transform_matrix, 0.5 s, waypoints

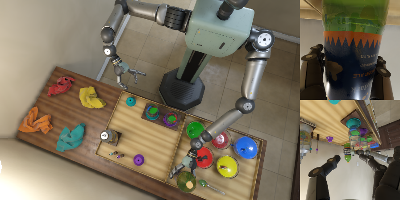R 470 -375 284, 46 65 -60, -81 58 1, 48, tips 0 -34 145, 23 103 129, 0 32 146, -23 103 129. L 899 113 144, 98 -5 -20, 5 100 0, 126, tips 0 76 145, 23 -74 147, 0 -74 146, -23 -74 147. Base. Camera 769 -135 1232, -25 -10 -96, -33 94 -1
right matrix: -0.357 -0.813 0.460 0.470 -0.486 0.582 0.651 -0.375 -0.798 0.008 -0.603 0.284; gripper: 0.048; thumb: 0.000 -0.034 0.145; index: 0.023 0.103 0.129; middle: 0.000 0.032 0.146; ring: -0.023 0.103 0.129
left matrix: -0.204 0.047 0.978 0.899 0.014 0.999 -0.045 0.113 -0.979 0.005 -0.204 0.144; gripper: 0.126; thumb: 0.000 0.076 0.145; index: 0.023 -0.074 0.147; middle: 0.000 -0.074 0.146; ring: -0.023 -0.074 0.147
base: 0.000 0.000 0.000

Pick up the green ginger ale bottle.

right matrix: -0.358 -0.813 0.459 0.469 -0.487 0.582 0.651 -0.375 -0.797 0.010 -0.604 0.284; middle: 0.000 0.031 0.147; ring: -0.023 0.103 0.128
left matrix: -0.206 0.047 0.977 0.904 0.014 0.999 -0.045 0.113 -0.979 0.005 -0.206 0.144; index: 0.023 -0.072 0.147; middle: 0.000 -0.072 0.146; ring: -0.023 -0.072 0.147
